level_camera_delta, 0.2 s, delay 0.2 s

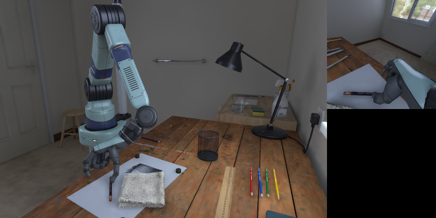R -201 368 579, -15 89 -43, -99 -12 9, 42, tips 16 6 123, 15 83 119, 6 43 74, -10 40 66, -21 39 60. Camera 392, 0 25 97, 100 1 0

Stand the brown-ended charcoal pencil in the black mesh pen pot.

R510497506500484494474t501519484i502482489m500500500r500500500l500500500
